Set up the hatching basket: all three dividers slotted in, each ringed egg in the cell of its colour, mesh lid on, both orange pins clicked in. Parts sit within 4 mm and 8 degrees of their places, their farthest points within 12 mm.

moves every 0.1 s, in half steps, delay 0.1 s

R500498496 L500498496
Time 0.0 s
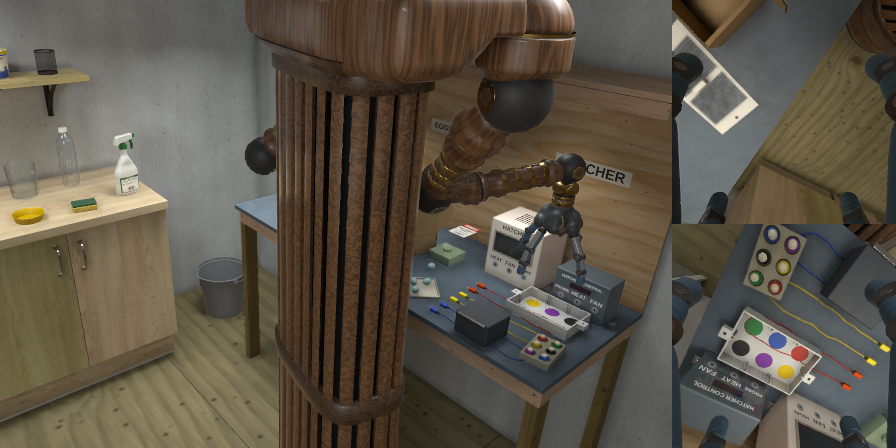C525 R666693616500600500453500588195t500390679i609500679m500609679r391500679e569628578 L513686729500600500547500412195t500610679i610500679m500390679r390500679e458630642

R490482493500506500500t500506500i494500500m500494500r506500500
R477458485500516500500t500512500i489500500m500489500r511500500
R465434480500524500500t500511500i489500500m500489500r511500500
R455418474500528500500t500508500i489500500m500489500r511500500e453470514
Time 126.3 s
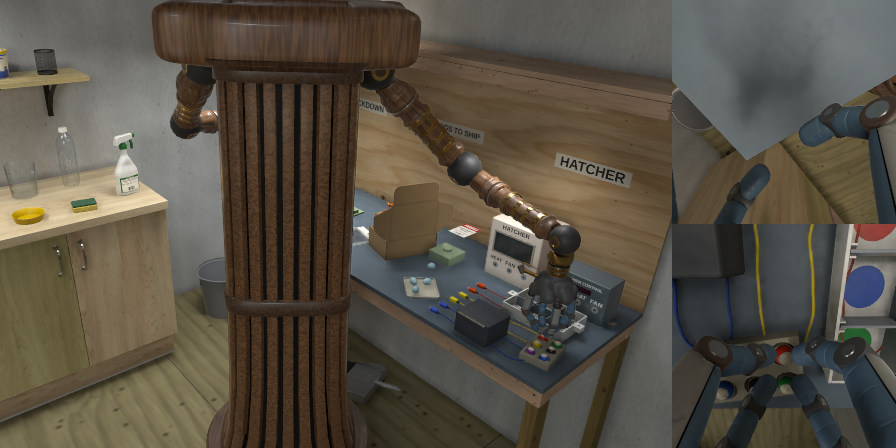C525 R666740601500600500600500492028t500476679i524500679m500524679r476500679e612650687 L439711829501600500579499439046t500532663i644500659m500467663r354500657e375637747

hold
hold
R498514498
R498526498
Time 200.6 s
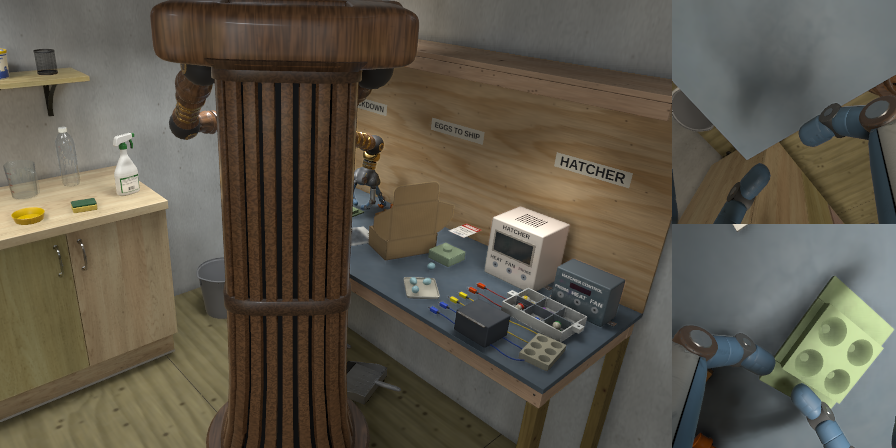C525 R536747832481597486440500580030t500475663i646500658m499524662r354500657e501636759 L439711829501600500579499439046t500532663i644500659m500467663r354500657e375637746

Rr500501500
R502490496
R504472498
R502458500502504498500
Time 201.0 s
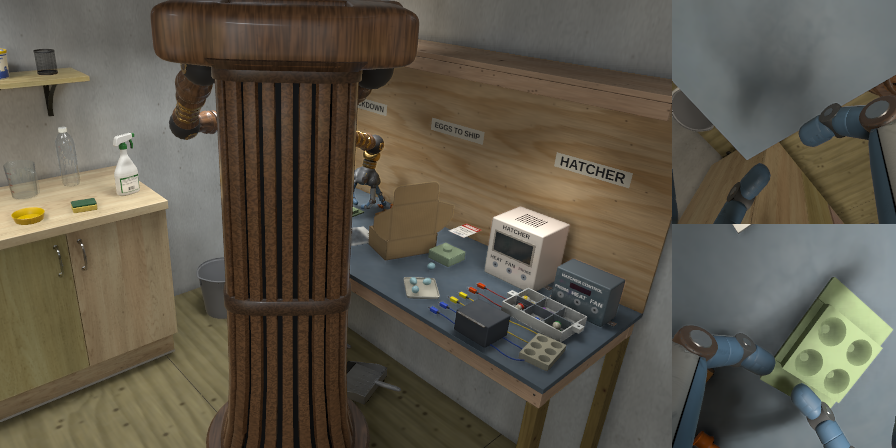C525 R536746831481597486440500580030t500475663i646500658m499524662r354500657e500636759 L439711829501600500579499439046t500532663i644500659m500467663r354500657e375637746

R500450498504512492500e464484498
R498452496507520486500r501499500e449486489
R500456498509526482500e445490479
R504462500511530479500
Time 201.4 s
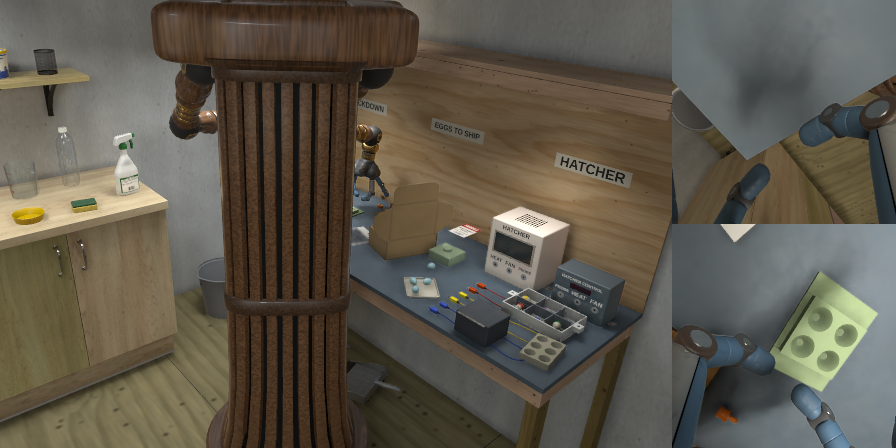C525 R537736832487599492449500586030t500475663i646500658m499524662r355500658e491633756 L439711829501600500579499439046t500532663i644500659m500467663r354500657e375637746

R508464506511532477500
R508474506507524482500r499500500
R504488502504510492500
hold
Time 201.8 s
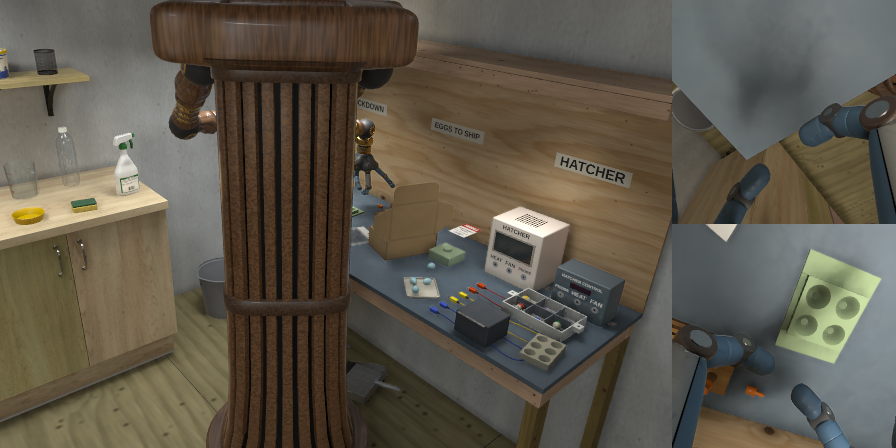C525 R538730833500600500467500594030t500475663i646500658m499524662r353500657e480633750 L439711829501600500579499439046t500532663i644500659m500467663r354500657e375637746

R502498498500500500500
hold
hold
Rt500497502i498500501m501504503r502500501
Rt500479513i490500508m501522514r510500508
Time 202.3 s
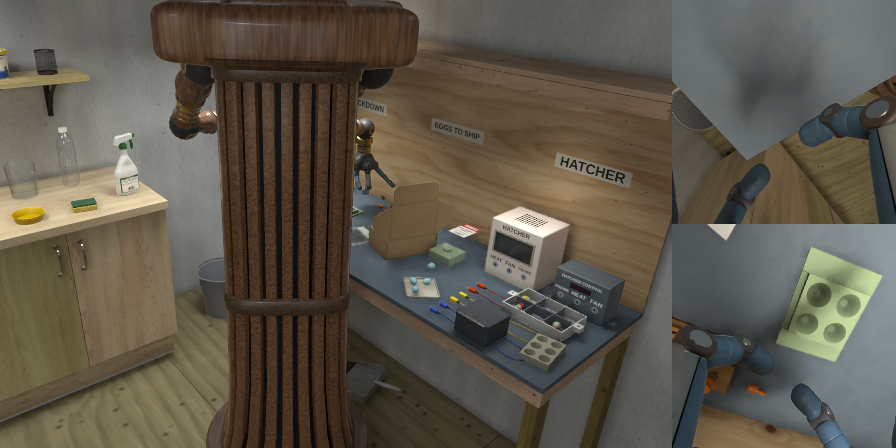C525 R538730833500600500468500595030t500475663i646500658m499524662r354500657e480633750 L439711829501600500579499439046t500532663i644500659m500467663r354500657e375637746

Rt500448520i478500515m500548520r522500515
Rt500432513i470500517m500566513r530500517
Rt500445502i474500513m500559502r526500513
Rt500466496m500540496
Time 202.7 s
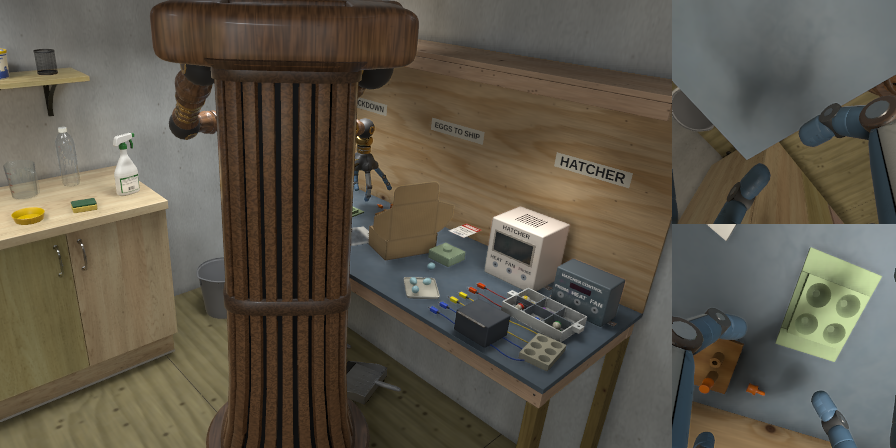C525 R538730833500600500467500595125t500425683i625500672m500569683r375500672e480633750 L439711829501600500579499439046t500532663i644500659m500467663r354500657e375637746

hold
Ri498500501
Rt500498499
R504500498500502500500t500510500i493500501m500494500r507500501
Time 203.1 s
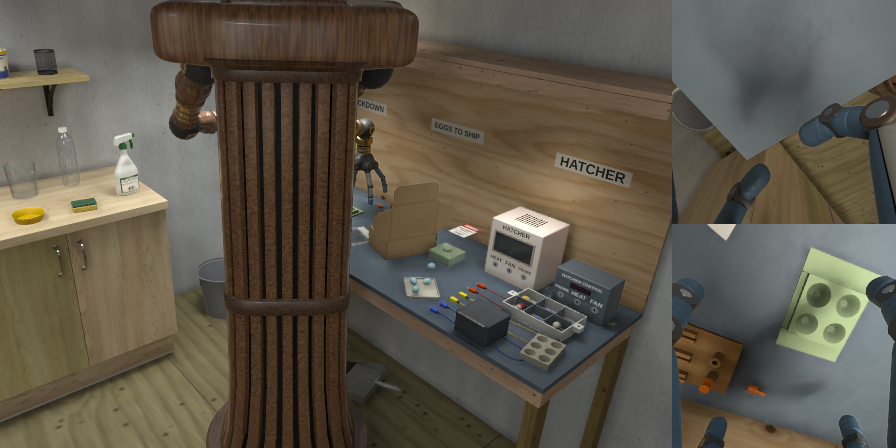C525 R538730833500600500467500595195t500391679i610500678m500609679r389500678e480633750 L439711829501600500579499439046t500532663i644500659m500467663r354500657e375637746

R506500500500506500500t500513500i488500501m500489500r513500501
R508498504500508500500i488500500m500489500r513500500
R510498503500508500500t500506499i490500499m500489499r511500499
R510498503500508500500t500504499i490500499m500489499r511500499
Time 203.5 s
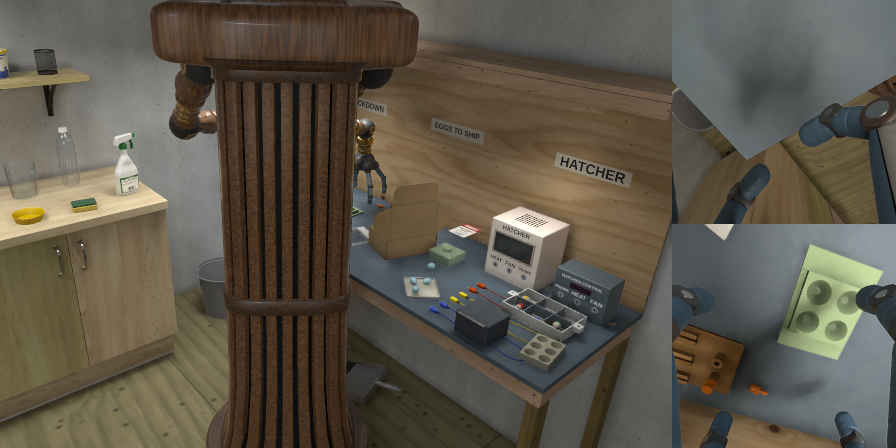C525 R539730834500600500471500596176t500403679i599500680m500598679r402500679e481633751 L439711829501600500579499439046t500532663i644500659m500467663r354500657e375637746

R508498504500508500500t500504500i489500500m500489500r512500500
R508498504500508500500t500506500i488500500m500488500r513500500
R510500501500508500500t500508500i488500500m500487500r513500500
R510500503500508500500t500509500i488500500m500488500r513500500
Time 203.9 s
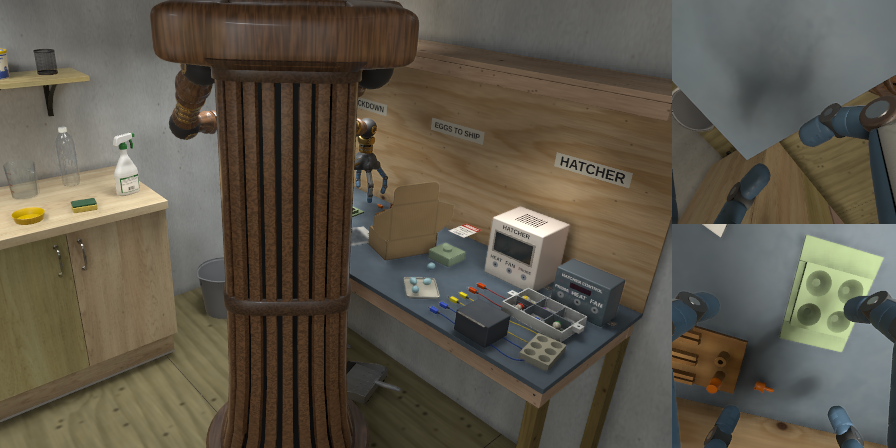C525 R541730835500600500477500597156t500409679i586500679m500585679r416500679e482632753 L439711829501600500579499439046t500532663i644500659m500467663r354500657e375637746

R510498503502508500500t500509500i488500500m500488500r513500500
R508498504502508500500t500509500i488500500m500488500r512500500
R508498502500508500500t500509500i488500500m500488500r512500500
R508498504500508500500t500509500i488500500m500488500r512500500
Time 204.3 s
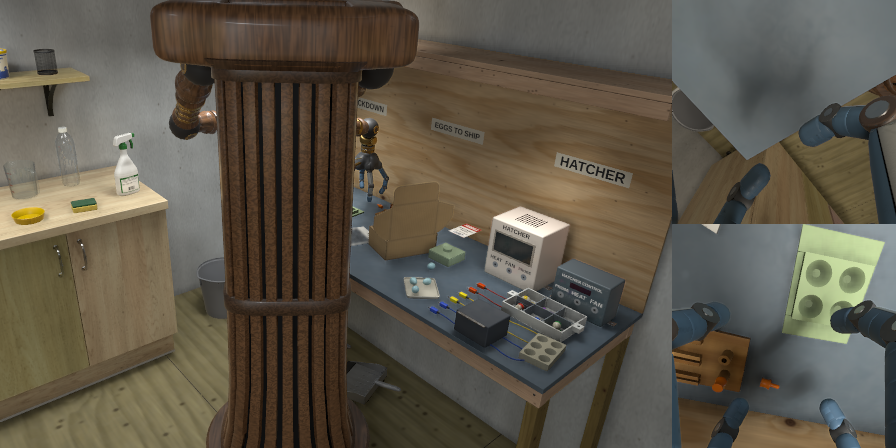C525 R543730837500600500483500599129t500420679i571500679m500569679r432500679e484631754 L439711829501600500579499439046t500532663i644500659m500467663r354500657e375637746

R510500503500508500500t500510500i488500500m500488500r512500500e515490517
R510500503500508500500t500511500i488500500m500488500r512500500e515490515
R508498504500508500500t500512500i488500500m500488500r512500500
R508498504500508500500t500512500i488500500m500488500r512500500
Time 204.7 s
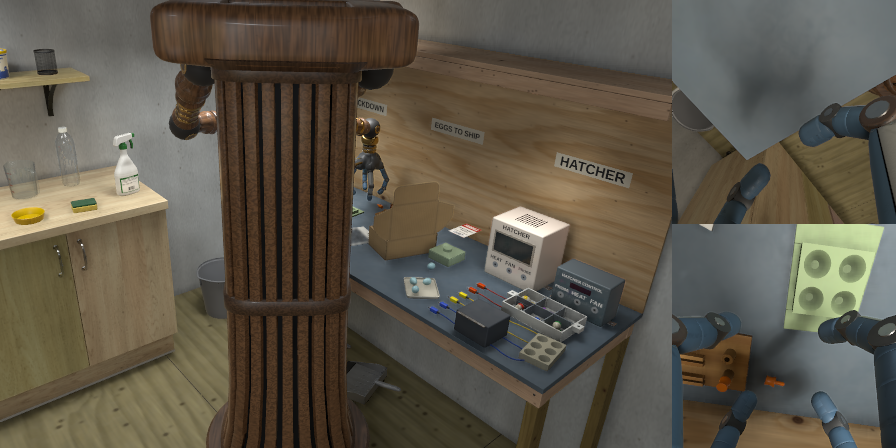C525 R545730838500600500489500599102t500433679i556500679m500555679r446500679e485630756 L439711829501600500579499439046t500532663i644500659m500467663r354500657e374637746

R508500504500508500500t500512500i488500500m500488500r512500500
R508500504502508500500t500512500i488500500m500488500r512500500
R508498504502510500500t500512500i488500500m500488500r512500500
R508498502500510500500t500512500i488500500m500488500r512500500
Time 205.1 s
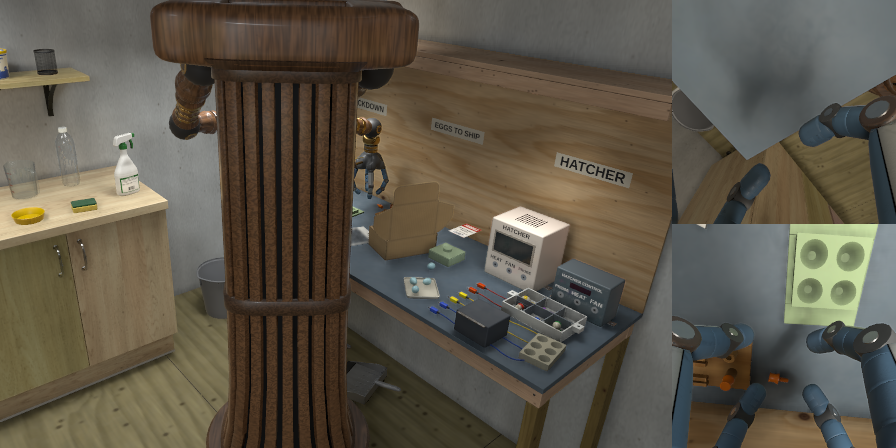C525 R546730839500600500495500600072t500449679i542500679m500541679r461500679e487629757 L439711829501600500579499439046t500532663i644500659m500467663r354500657e374637746

R508500504500508500500t500512500i489500500m500494500r505500500
R510502503500508500500t500512500i494500500m500494500r505500500
R510500503500508500500t500512500i496500500
R510500501500508500500t500502499i494500498m500494498r506500498
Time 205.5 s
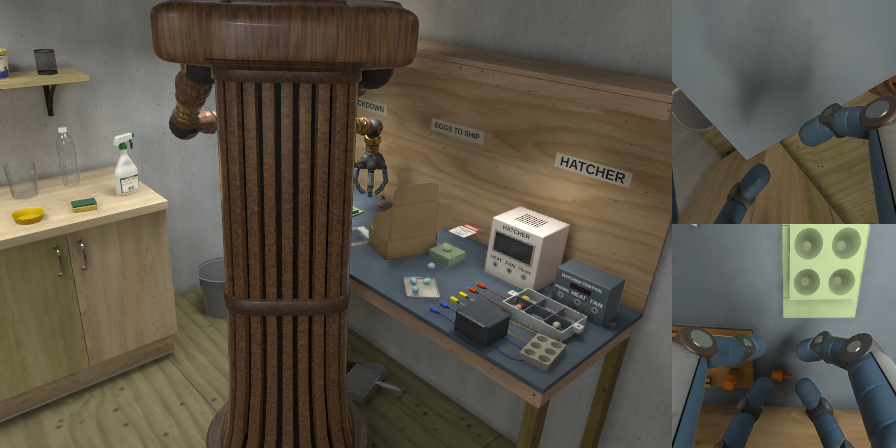C525 R548731840500600500502500600046t500464679i529500679m500530679r470500679e489629759 L439711829501600500579499439046t500532663i644500659m500467663r354500657e374637746

R508500502500508500500t500501500i499500500m500498500r501500500
R508502504502508500500t500501500i499500500m500499500r501500500
R508502504t500506499i496500498m500495498r504500498
R510502501500502500500t500502500i501500500m500501500r499500500
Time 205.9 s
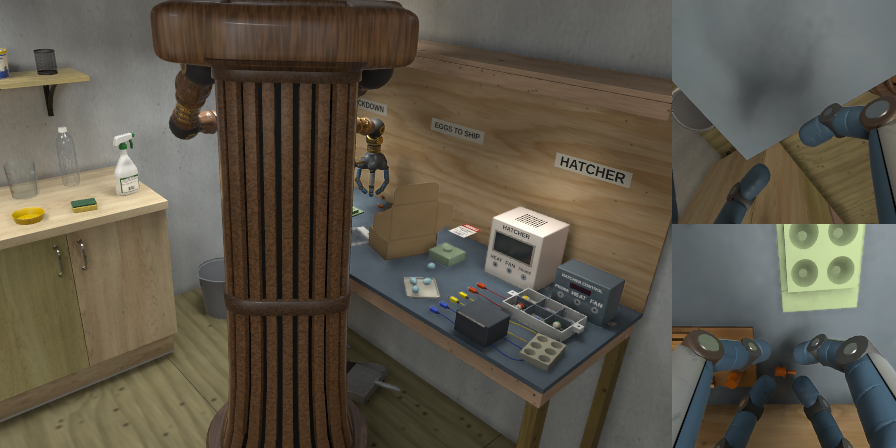C525 R550731842500600500508500600038t500469679i526500679m500527679r473500679e491629760 L439711829501600500579499439046t500532663i644500659m500467663r354500657e374637746

R510500503t500502500
R508502504m500503501
R508502504
R508502502
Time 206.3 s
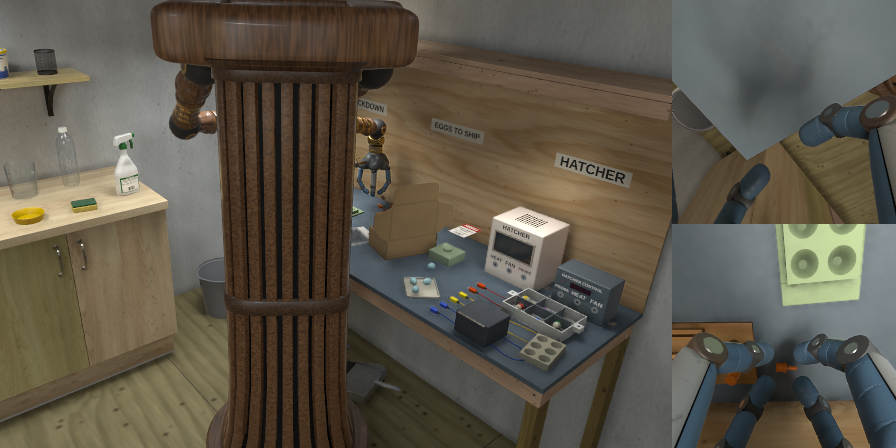C525 R552732843500600500509500600034t500473679i527500678m500527679r473500678e494629761 L439711829501600500579499439046t500532663i644500659m500467663r354500657e374637746

R508502502
R508504504
R508504504
R508502504
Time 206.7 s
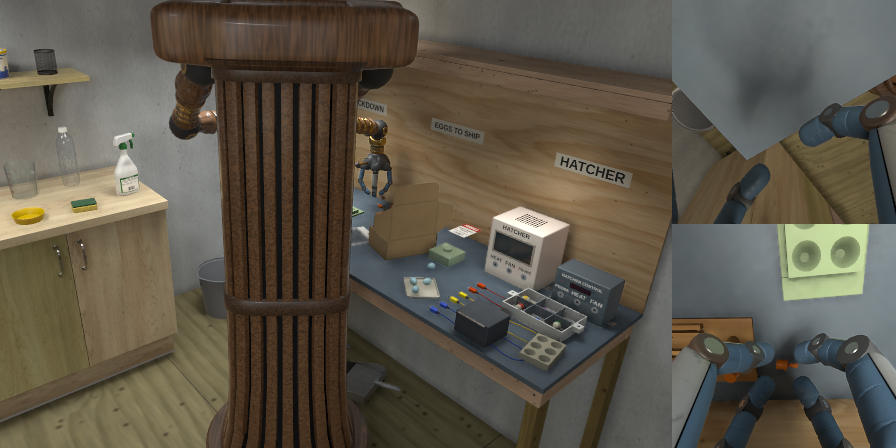C525 R553733844500600500509500600034t500473679i527500679m500527679r473500678e496629762 L439711829501600500579499439046t500532663i644500659m500467663r354500657e374637746

R508502504
R508504504
R508504504
R508504504
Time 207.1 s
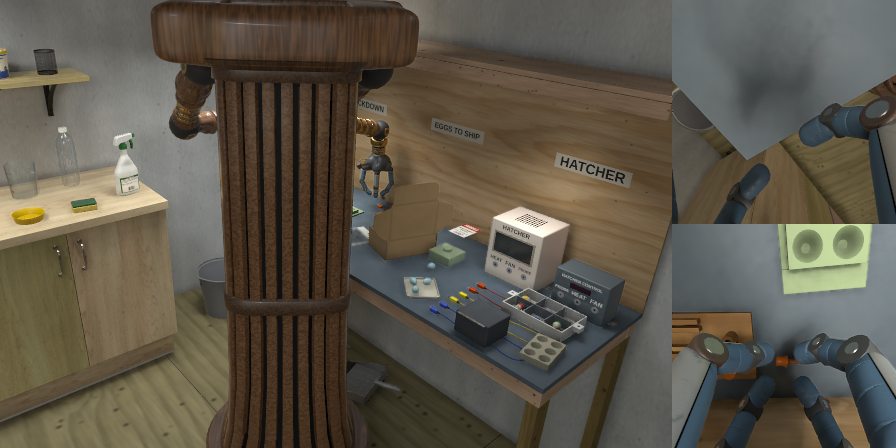C525 R555734845501600500509500600034t500473679i527500679m500527679r473500678e499629763 L439711829501600500579499439046t500532663i644500659m500467663r354500657e374637746

R508504502
R508506502
R508506504
R508506504
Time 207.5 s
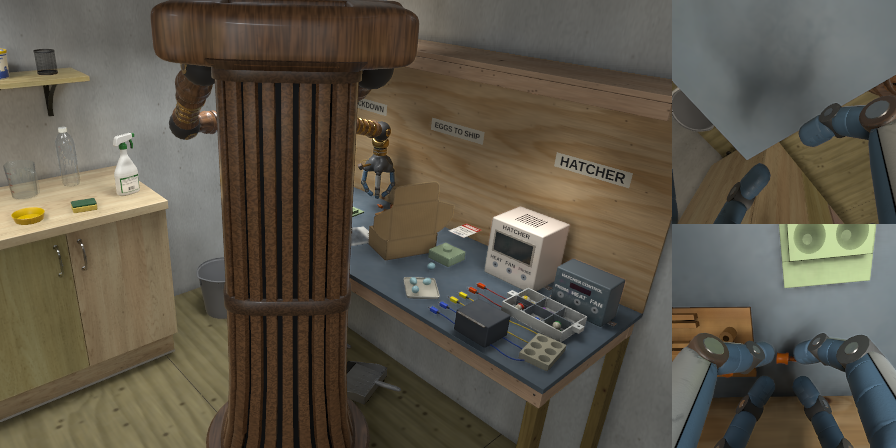C525 R557736847500600500509500600034t500473679i527500679m500527679r473500678e502629764 L439711829501600500579499439046t500532663i644500659m500467663r354500657e374637746

R508506504
R508506504
R508506504
R508508502
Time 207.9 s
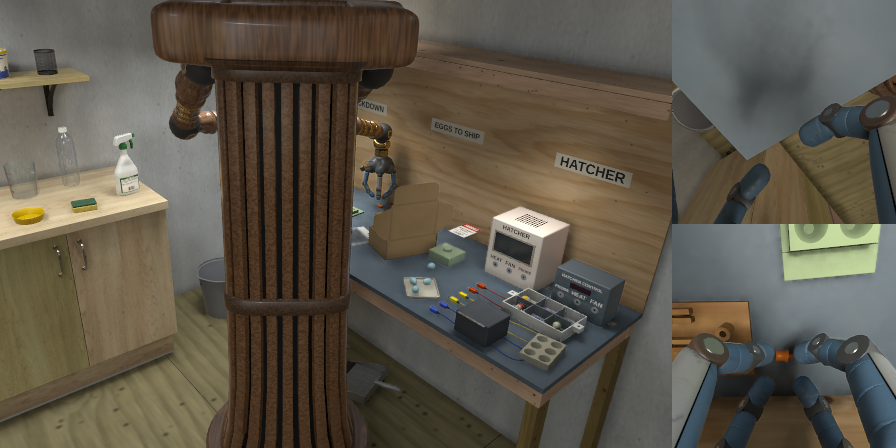C525 R559738848500600500509500600034t500473679i527500679m500527679r473500678e506630765 L439711829501600500579499439046t500532663i644500659m500467663r354500657e374637746

R508508502
R508508502
R508508504
R508508504
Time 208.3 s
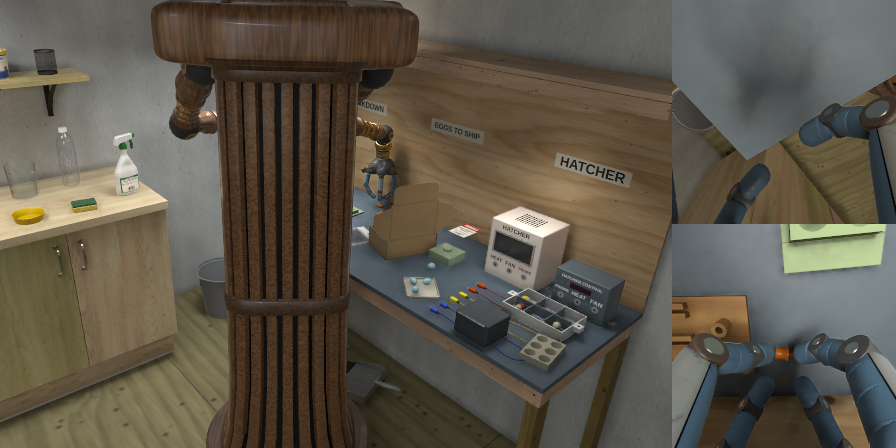C525 R560740849500600500509500600034t500473679i527500679m500527679r473500678e509630766 L439711829501600500579499439046t500532663i644500659m500467663r354500657e374637746

R508508502
R506508500
hold
hold
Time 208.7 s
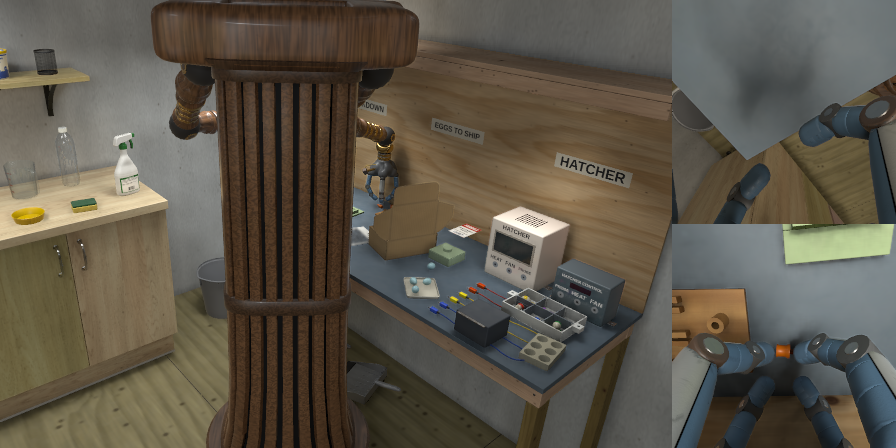C525 R562742850500600500509500600034t500473679i527500679m500527679r473500678e513631766 L439711829501600500579499439046t500532663i644500659m500467663r354500657e374637746

hold
hold
hold
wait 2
R498516496500504500500e528498507
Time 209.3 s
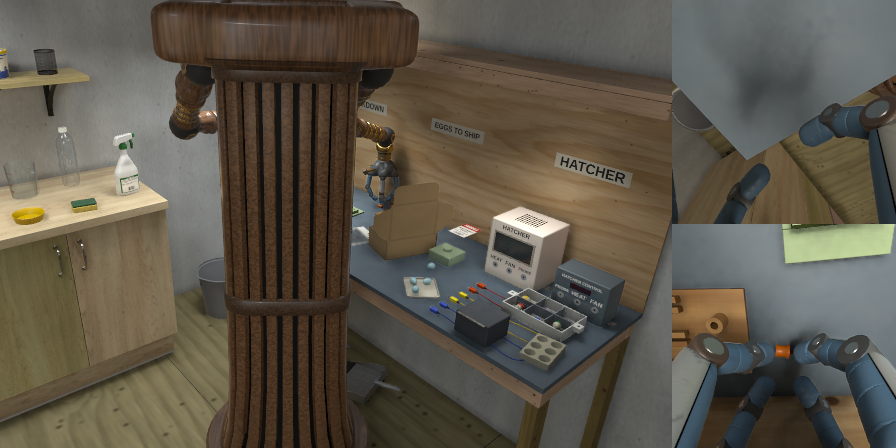C525 R562742851500600500509500600034t500473679i527500679m500527679r473500678e513631766 L439711829501600500579499439046t500532663i644500659m500467663r354500657e374637746

R498536496e544504506
R500540498
R502532498502502502500
R500516496502502502500
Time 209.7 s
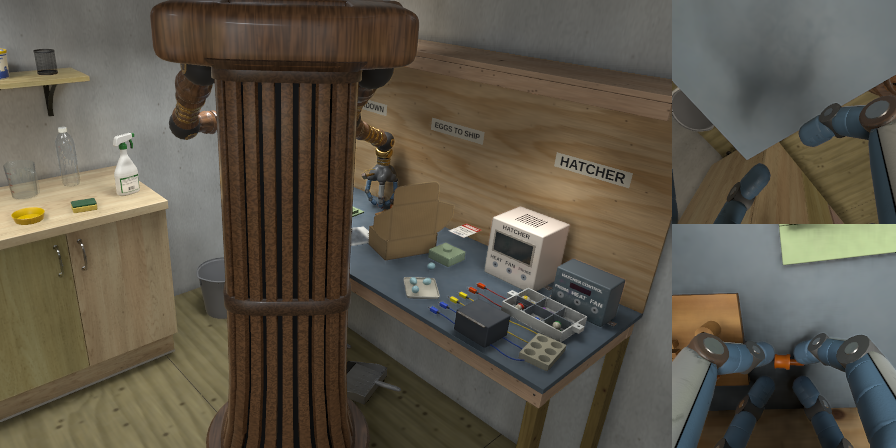C525 R562749851501600499511501599034t500473679i527500679m500527679r473500678e519632767 L439711829501600500579499439046t500532663i644500659m500467663r354500657e374637746

hold
R500498496
hold
Rt500502500i498500500m500498500r502500500
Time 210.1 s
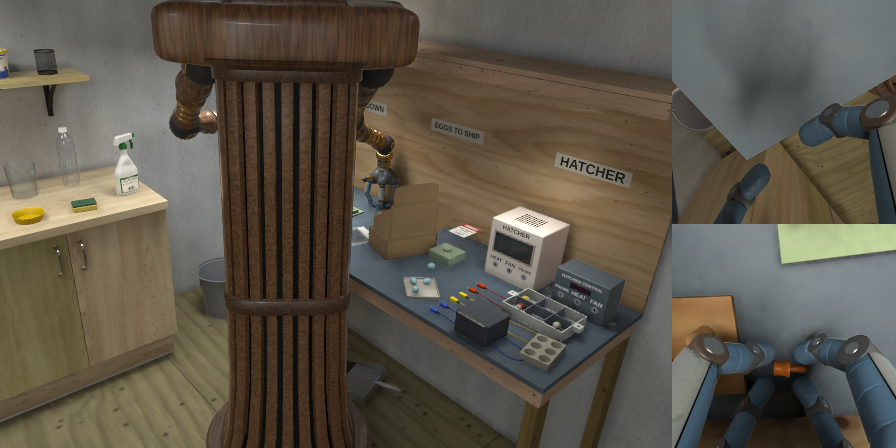C525 R562751851500600500512500599034t500473678i527500679m500527678r473500678e521633766 L439711829501600500579499439046t500532663i644500659m500467663r354500657e374637746

Rt500504500i496500500m500496500r504500500
hold
Rt500504500i495500500m500496500r504500500
Rt500504500i496500500m500496500r504500500
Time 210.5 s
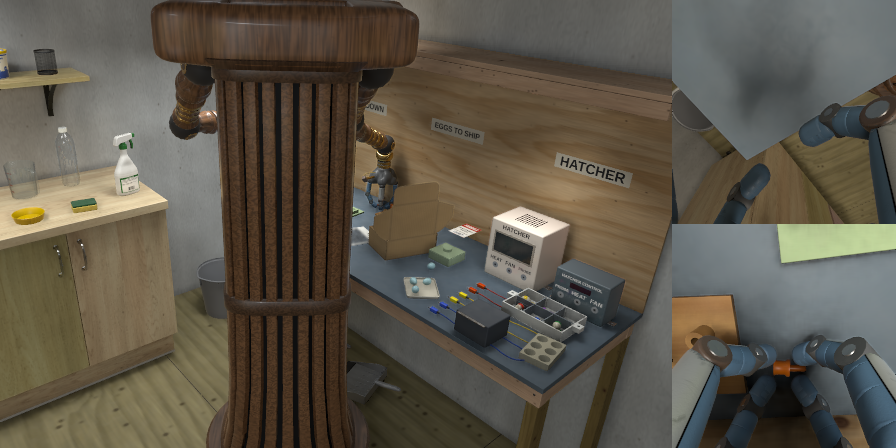C525 R562751851500600500512500599028t500477678i524500679m500524679r476500679e521632766 L439711829501600500579499439046t500532663i644500659m500467663r354500657e374637746

Rt500504500i495500500m500496500r504500500
Rt500504500i495500500m500495500r504500500
Rt500499500i498500500m500495500r504500500
Rt500501499i498500499m500498499r501500499
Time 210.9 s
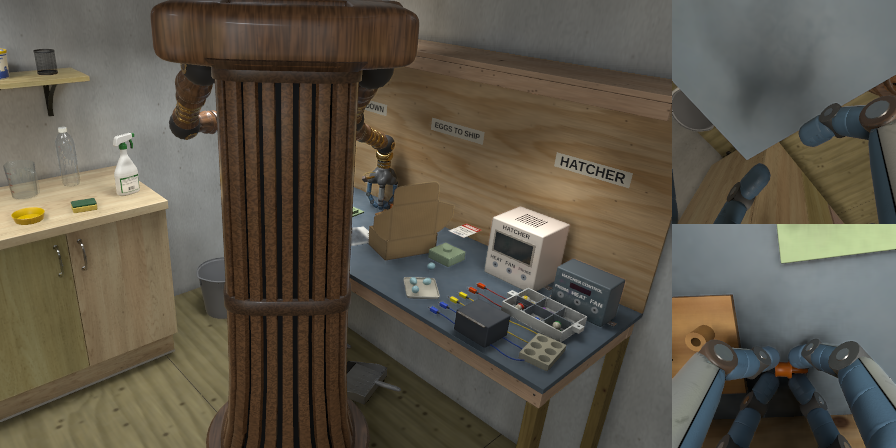C525 R562751851500600500512500599020t500481679i520500679m500520679r480500679e521632766 L439711829501600500579499439046t500532663i644500659m500467663r354500657e374637746

Rt500504498i494500497m500495497r505501497
Rt500507497i490500495m500492495r509501495
hold
Rr508500496
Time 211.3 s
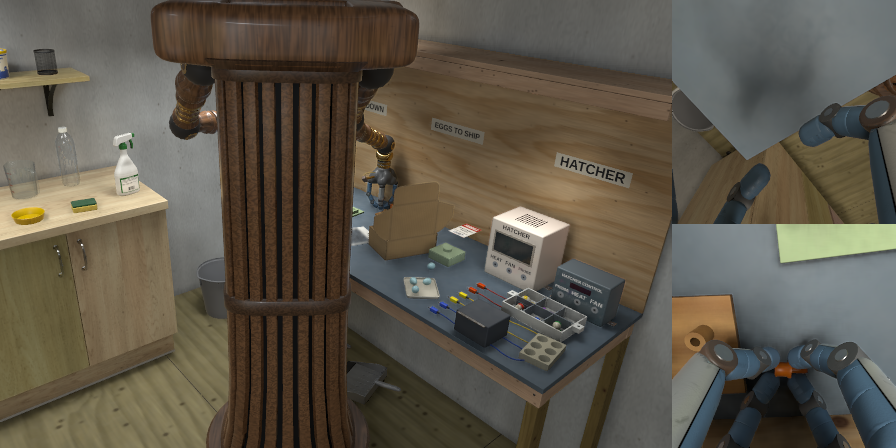C525 R562751851500600500512500599019t500481678i519500679m500519679r481500678e521632766 L439711829501600500579499439046t500532663i644500659m500467663r354500657e375637746

hold
hold
R500478496
R498460494
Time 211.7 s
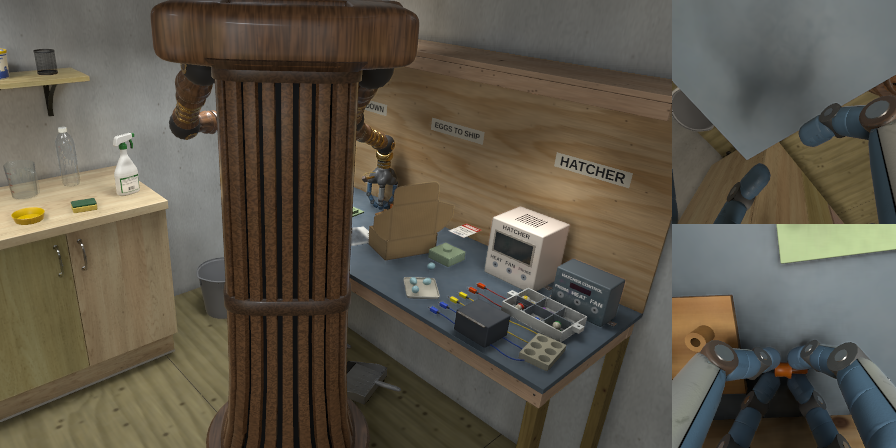C525 R562751851500600500512500599018t500481678i519500679m500519679r481500678e521632766 L439711829501600500579499439046t500532663i644500659m500467663r354500657e374637746

R491452484
R482456467
R469466441e419502476
R458480420498498500500e408508463
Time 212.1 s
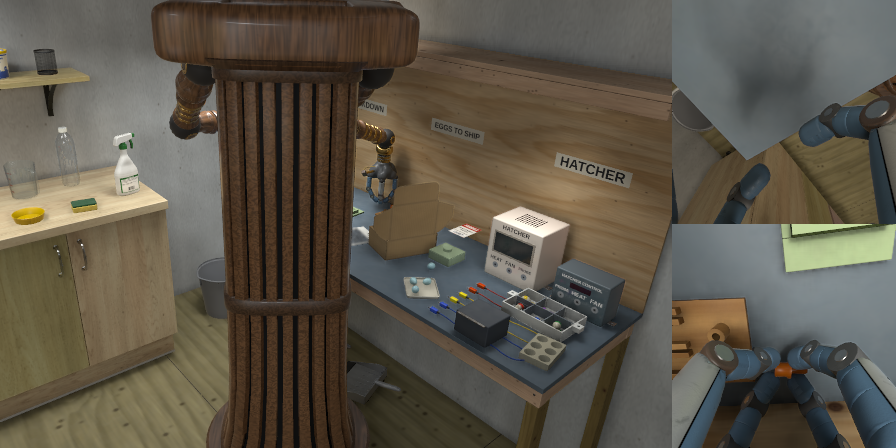C525 R560742848500600501512499599018t500481678i519500679m500519679r481500678e509631765 L439711830501600500579499439046t500532663i644500659m500467663r354500657e375637746

R451490410498482498500e409520448
R445496411498468498500e417528440
R440498417498460500500e427528436
R434500421498458500500e432526431
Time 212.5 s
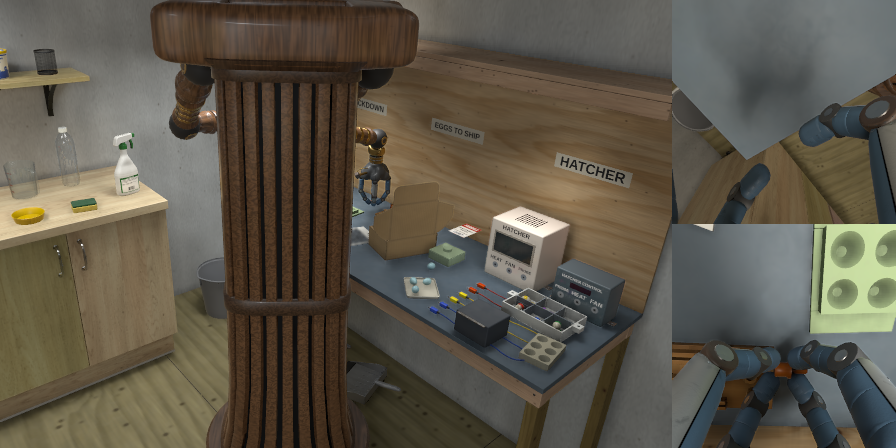C525 R550739830500600501500499600018t500481678i519500679m500519679r481500678e486635753 L439711829501600500579499439046t500532663i644500659m500467663r354500657e375637746

R426500428498458500500e438524429
R423502434498460500500e442522429
R421502436496460500500e448520426
R417502438496458500500e452518424
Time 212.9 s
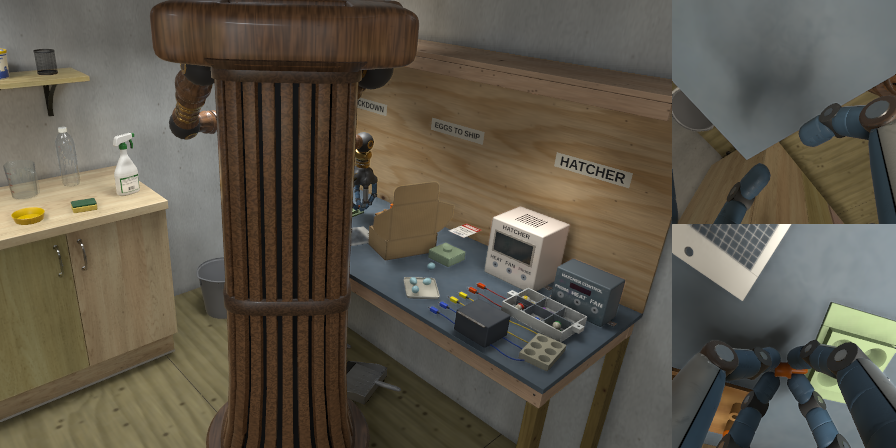C525 R535739814500600501469499595018t500481678i519500679m500519679r481500678e471640735 L439711829501600500579499439046t500532663i644500659m500467663r354500657e375637747

R415504444498458500500e458514426
R411506450498460502500e464512428
R410508460498460502500e471510435
R408512469498460500500e477510441
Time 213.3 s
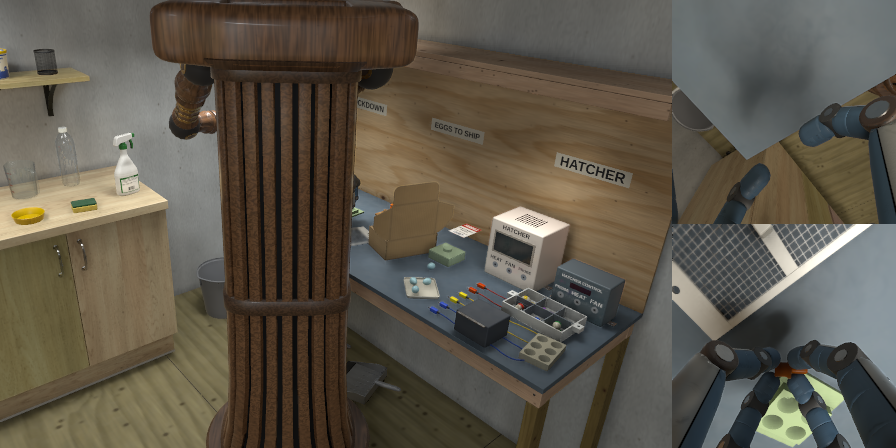C525 R516740802500600501442500581018t500481678i519500679m500519679r481500678e460644717 L439711829501600500579499439046t500532663i644500659m500467663r354500657e375637747

R409512475498460500500e481508447
R413510478500462502500e486506455
R429508482500474502500e490502468
R447506487500486500500e493498482
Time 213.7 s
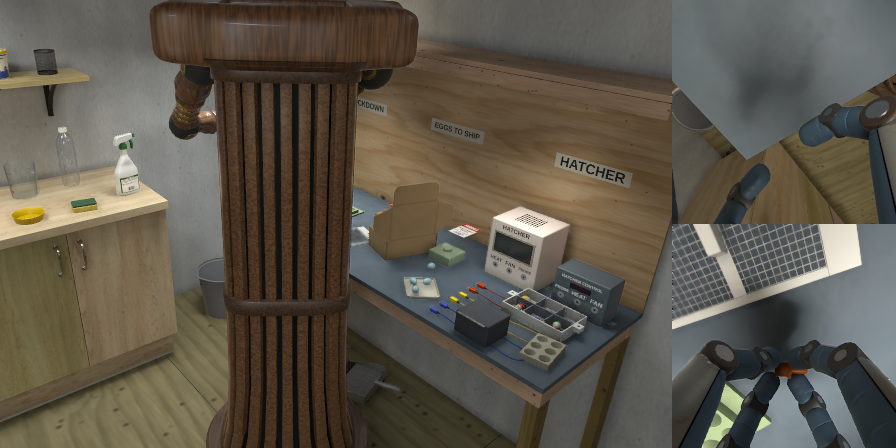C525 R496743797500600500420500560018t500481678i519500679m500519679r481500678e455646703 L439711829501600500579499439046t500532663i644500659m500467663r354500657e375637747

R472504491500494500500
R492500496498498502500
hold
R504498498500500502500
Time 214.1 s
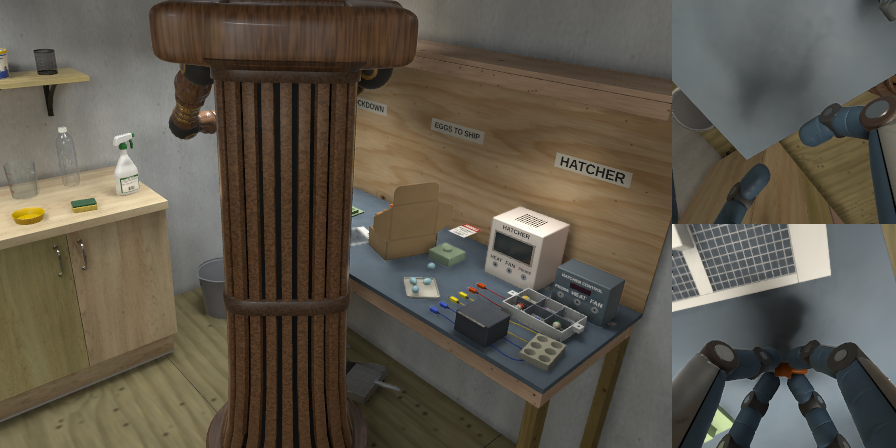C525 R489744795501600500416500554018t500481678i519500679m500519679r481500678e454646700 L439711829501600500579499439046t500532663i644500659m500467663r354500657e375637747

hold
hold
hold
hold
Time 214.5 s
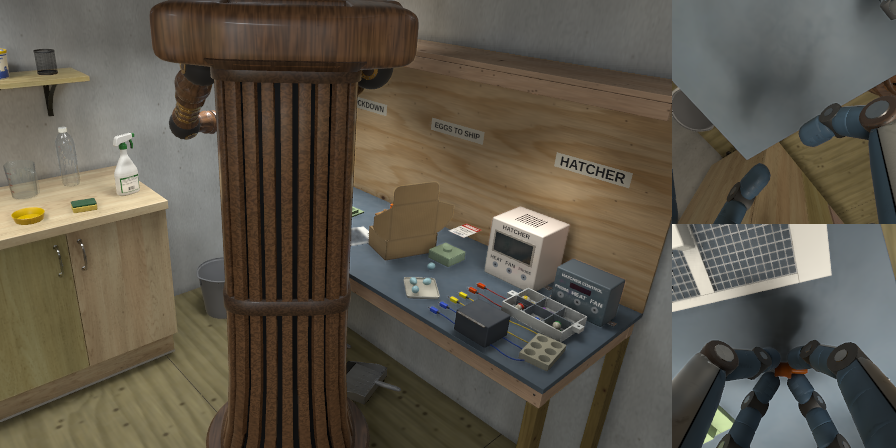C525 R489743795500600500416500554018t500481678i519500679m500519679r481500678e454646700 L439711829501600500579499439046t500532663i644500659m500467663r354500657e375637747

R504500500
hold
R504500500
hold
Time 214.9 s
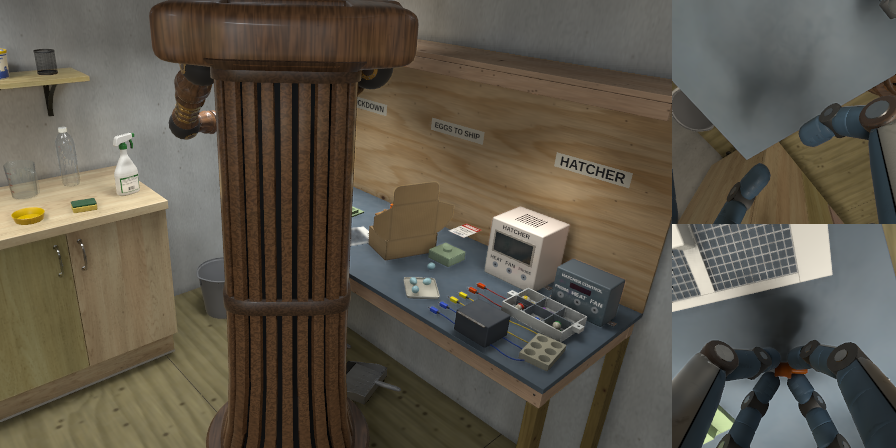C525 R489744795500600500416500554018t500481678i519500679m500519679r481500678e454646700 L439711829501600500579499439046t500532663i644500659m500467663r354500657e375637747

hold
hold
R502508498i492499495m502492496r508499496
R502520498
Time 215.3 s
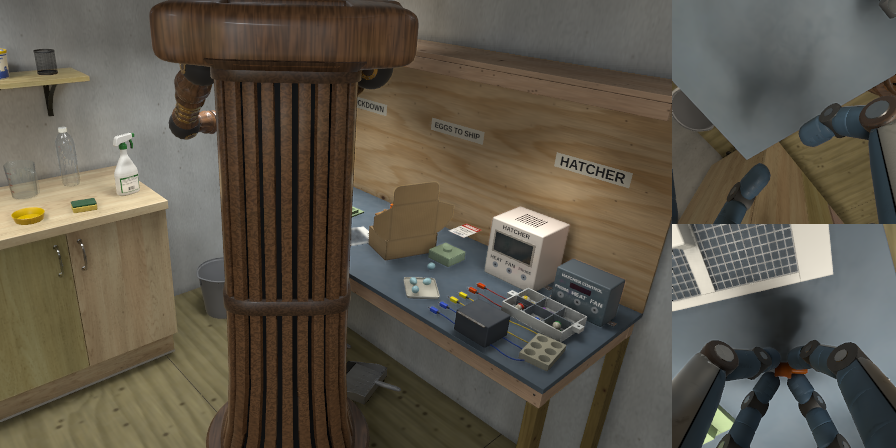C525 R489744795500600500416500554018t500481678i519500679m500519679r481499678e454646700 L439711829501600500579499439046t500532663i644500659m500467663r354500657e375637747

R502524498
R502522498
R502520498
R502518498
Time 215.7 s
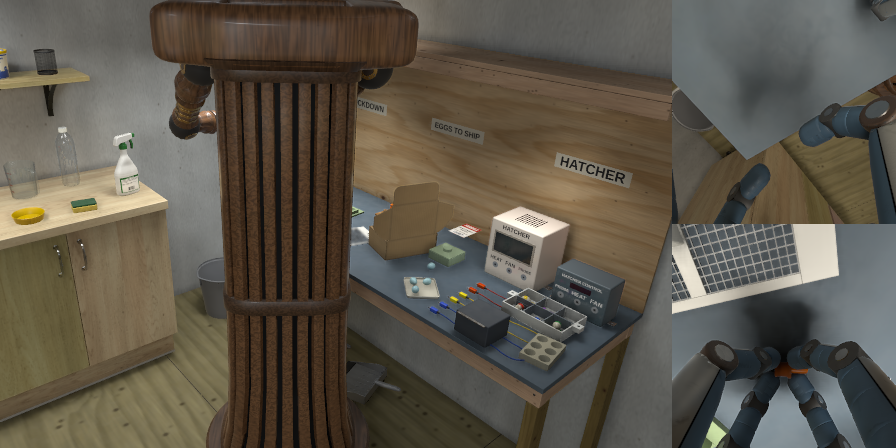C525 R489749795500600500416500555018t500481678i519499678m500519678r481499678e456648700 L439711829501600500579499439046t500532663i644500659m500467663r354500657e375637747

hold
R502502498
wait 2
Rt500503498i496500498m500496498r504500498
Rt500501500i499500500m500499500r501500500
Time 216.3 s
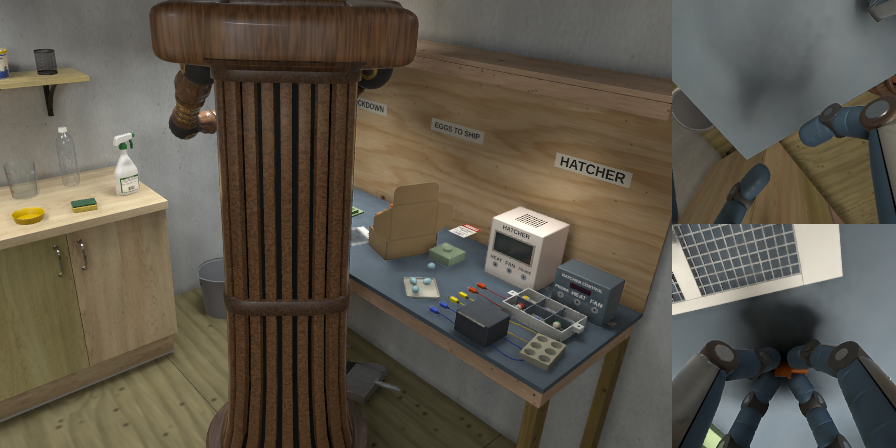C525 R489751795500600500416500554018t500481678i519499678m500519678r481499678e457648701 L439711829501600500579499439046t500532663i644500659m500467663r354500657e375637747

Rt500499500i501500500m500501500r499500500
Rt500498500i502500500m500502500r498500500
Rt500497500m500503500r497500500
Rt500497500i503500500m500503500r497500500
Rt500494500i506500500m500506500r494500500
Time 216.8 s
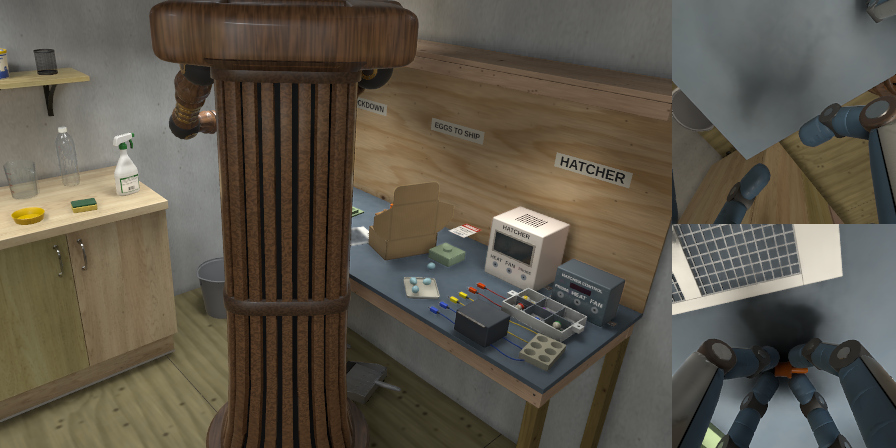C525 R489751795500600500416500554022t500479678i521499678m500521678r479499678e457648701 L439711829501600500579499439046t500532663i644500659m500467663r354500657e375637747

Rt500493500m500507500r493500500
Rt500494501
Rt500496501i502501501m500502501r498501501
Rt500499500i499501500m500499500r501501500
